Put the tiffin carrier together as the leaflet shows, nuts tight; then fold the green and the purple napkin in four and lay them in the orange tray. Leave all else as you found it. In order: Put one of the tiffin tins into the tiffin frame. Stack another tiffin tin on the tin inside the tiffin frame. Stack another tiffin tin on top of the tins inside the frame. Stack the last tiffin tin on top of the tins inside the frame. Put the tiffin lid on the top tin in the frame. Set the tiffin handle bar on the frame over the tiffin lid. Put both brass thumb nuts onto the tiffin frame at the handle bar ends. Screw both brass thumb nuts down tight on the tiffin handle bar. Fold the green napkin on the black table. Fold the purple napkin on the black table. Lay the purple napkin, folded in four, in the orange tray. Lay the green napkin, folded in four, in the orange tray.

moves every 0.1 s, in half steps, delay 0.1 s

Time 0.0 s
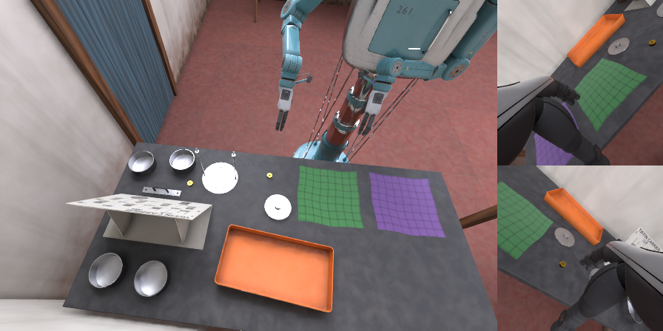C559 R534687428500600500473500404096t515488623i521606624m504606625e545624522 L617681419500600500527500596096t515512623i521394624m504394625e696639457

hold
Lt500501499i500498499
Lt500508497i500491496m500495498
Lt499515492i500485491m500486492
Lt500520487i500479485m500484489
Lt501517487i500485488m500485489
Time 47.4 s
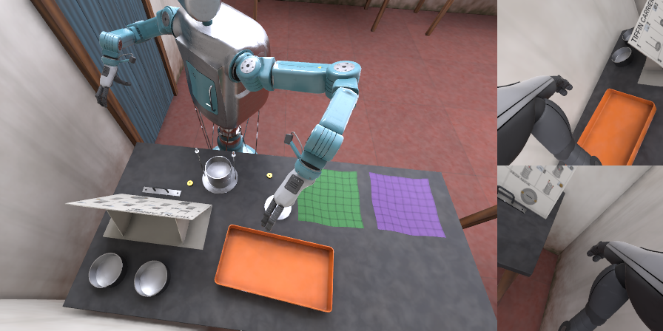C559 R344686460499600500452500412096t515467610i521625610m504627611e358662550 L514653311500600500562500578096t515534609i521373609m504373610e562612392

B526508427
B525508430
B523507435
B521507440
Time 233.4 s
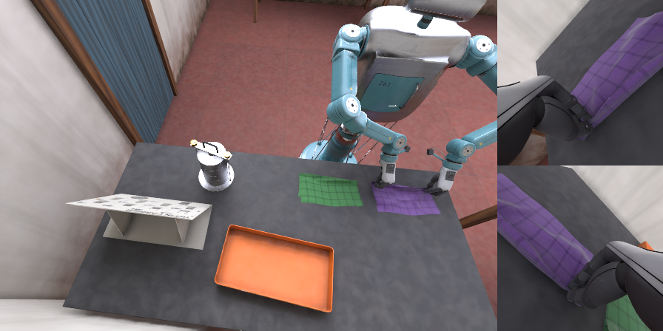C559 R649735372500600500491500400000t514534625i520547625m505546625e586656410 L705735364500600500518500598000t515464625i522451625m504454625e769654417

hold
hold
Re491526511
R502500501e483554525
Re482568534
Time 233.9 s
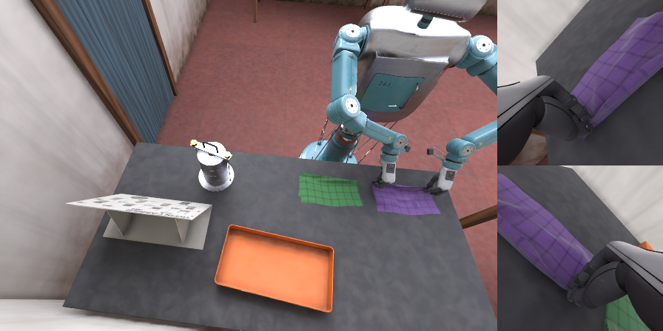C559 R649735372500600500491500400000t514534625i520547625m505546625e585657411 L705735364500600500518500598000t515464625i522451625m504454625e769654417

Re486568537
Re494566541
Re500564543
Re506562545
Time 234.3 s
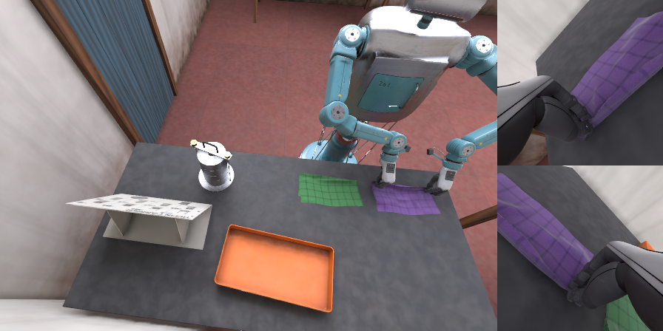C559 R649735372500600500491500400000t514534625i520547625m505546625e583675421 L704735364500600500518500598000t515464625i522451625m504454625e769654417

Re512560547
R500502500t502512496i500496498m500499499e514544538 Lt501488497i498506498m500501499
R500504503t501502498i501508501m499510501e505518516 L500502503t500500499i499494501m500490501
R500504503t501489499i501521502m499520501e499500502 L502504504t500513500i500483501m500480501
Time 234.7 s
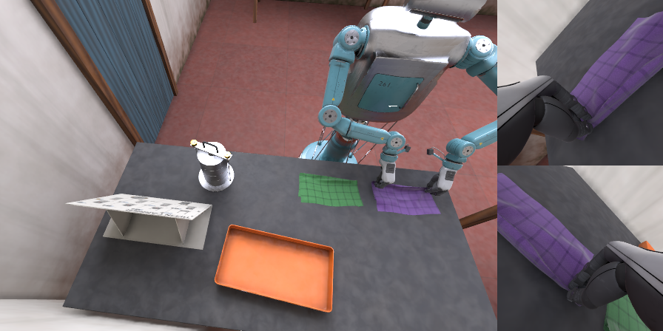C559 R649735372500600500491500400000t514534625i521547625m504547625e584684428 L704735364500600500518500598000t515463625i521450626m504453625e769654417

R500504503t501483500i500528501m500523501 L502506504t500520500i500475500m500477501
R502504504i500521500m500515500 L499504504i500478499m500485499
R501504506i500512499m500512500 L501504506m500488499
R501504511 L501504511
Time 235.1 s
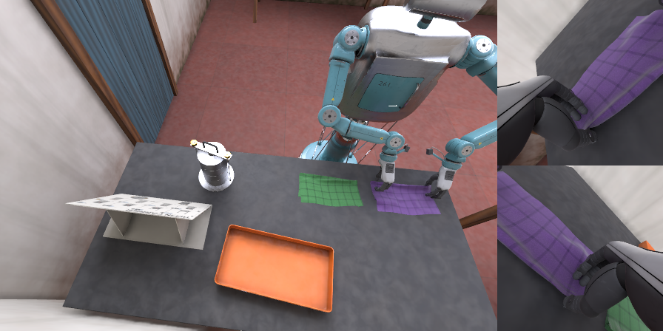C559 R649736373500600500491500400038t515519624i521574626m504570625e584684428 L705736365500600500518500598038t515481625i521426626m504430625e769654417

R503502520i500502499 L504504518
R504502524 L503502525
R505500526 L504500528
R505500529 L504498528e511494509
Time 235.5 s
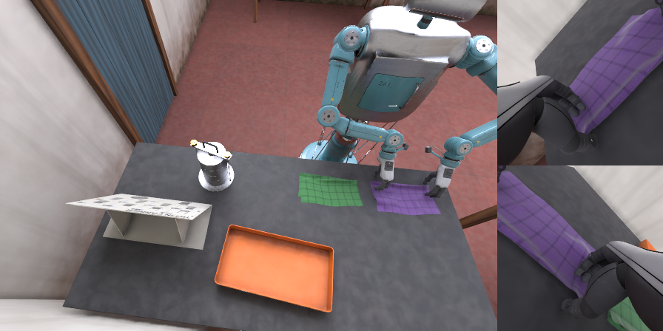C559 R650736377500600500491500400044t515517624i521576625m504576626e583685430 L705736369500600500518500598044t515483625i521423626m504424625e771655419

R505498529 L504498528
R503492525 L503492525
R501476521 L504478521
R503458515 L503458515
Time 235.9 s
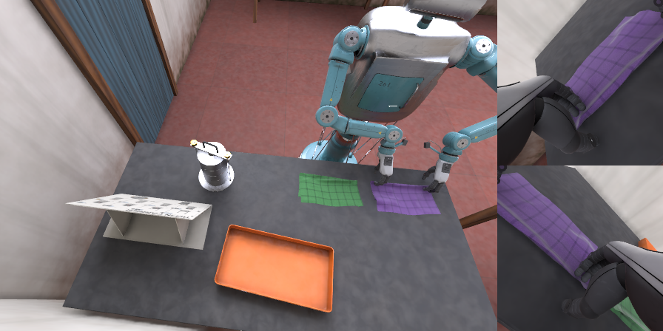C559 R651735383500600500491500400044t515517624i521576625m504576626e583687432 L706735375500600500518500598044t515483625i521423626m504424625e773653422

R503438510e496482482 L501438508
R496430505500496500500 L498430503500504500500
R484434498502488501500 L493434500500512500500
R471450495502478501500 L485450493500522500500
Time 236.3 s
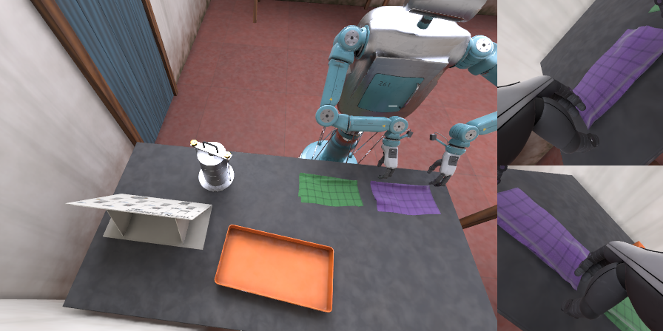C559 R650722385500600500493500400044t515517624i521576625m504576626e580683428 L706722377500600500520500598044t515483625i521423626m504424625e777647424

R457474490500470500500e438482508 L479472489500530500500
R450492487500464500500e428482518 L474490485502536501500
R447496487500462500500 L472498484502538501500
R447496487500462500500 L473498482500538500500
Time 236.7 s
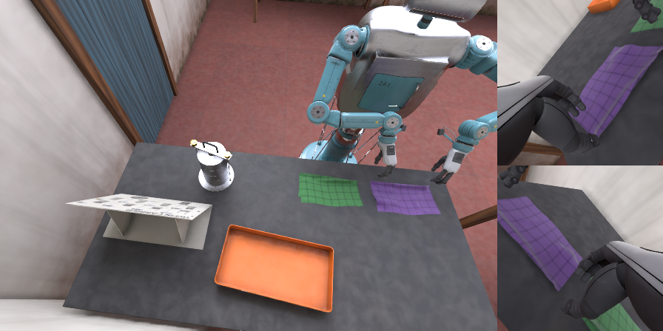C559 R641717382500600500517500401044t515517624i521576625m504576626e566678430 L701716374500600500542500591044t515483625i521423626m504424625e776644422

R448496485500464500500 L474496485500536500500e487482477
R448496485501464498500 L474496485500536500500e484482475
R447496487501462498500 L473496482500538500500
R447496487500462500500 L472496484500538500500
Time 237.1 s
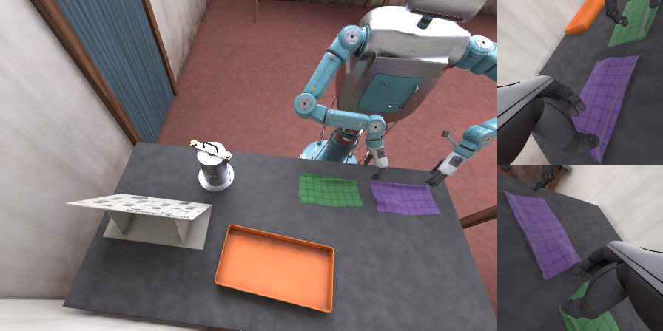C559 R630716379500600500543500410044t515517624i521576625m504576626e552671434 L696716371500600500565500576044t515483625i521423626m504424625e773641417

R449496488500462500500 L474496485500538500500
R449498488500464500500 L474496485500538500500
R447498487500464500500 L473496482500538500500
R447498487502462501500 L473496482500538500500
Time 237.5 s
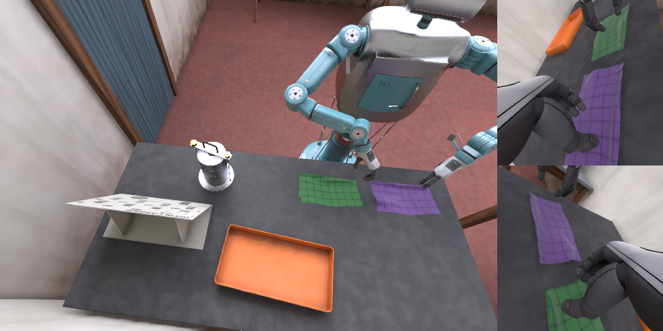C559 R620715377500600500564500423044t515517624i521576625m504576626e545665437 L691715367500600500582500557044t515483625i521423626m504424625e769639412

R447496487500462500500 L475496483500536500500
R448496485500462500500 L475498483500536500500
R448496485500462500500 L474498485500538500500
R447496487500462500500 L472496484500538500500
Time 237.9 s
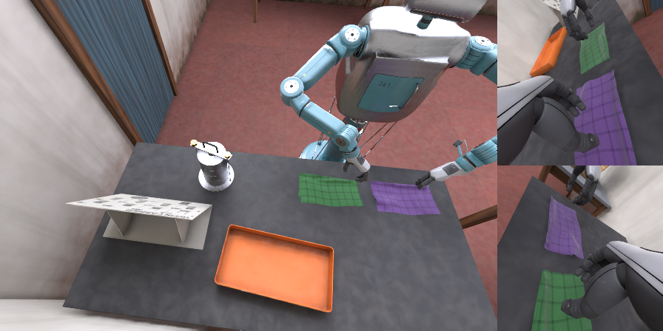C559 R607714373500600500584500446044t515517624i521576625m504576626e540658438 L684714363500600500595499530044t515483625i521423626m504424625e761639405

R449496488500462500500 L473496486500538500500e463512476
R451498488500462500500 L474498485500538500500
R454506487500464500500e511494483 L474504485499536502500
R460522489500470500500 L479522489499530502500
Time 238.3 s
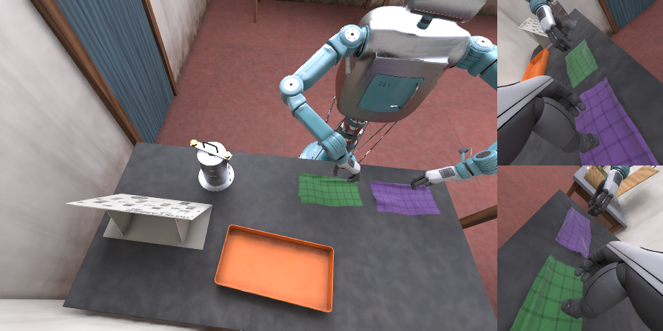C559 R597714370500600500596500471044t515517624i521576625m504576626e541657436 L679714360500600501600500502044t515483625i521423626m504424625e752642400

R470542492499478502500 L485544491500522500500
R482552497499486502500 L492554494500514500500
R491548498 L497546498
R497532500 L500532500
